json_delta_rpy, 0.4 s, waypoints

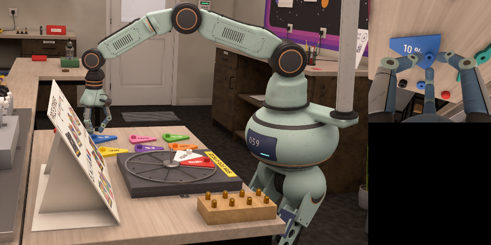R 534 -365 44, 0 0 -100, 93 -36 0, 27, tips 0 -21 146, 19 11 147, -18 11 147. Base. Camera 1178 1100 500, -56 -79 -26, -82 57 5

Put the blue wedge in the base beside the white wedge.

{"arm": {"position": {"x": -0.2, "y": -0.2, "z": -18.6}, "grip": 0.10, "thumb": {"thumb_x": 0.0, "thumb_y": 6.9, "thumb_z": 0.0}, "index": {"index_x": -6.4, "index_y": -3.6, "index_z": 0.2}, "middle": {"middle_x": 5.5, "middle_y": -3.8, "middle_z": 0.1}}, "base": {"forward": -0.2, "left": 0.0, "turn_left": 0.0}}
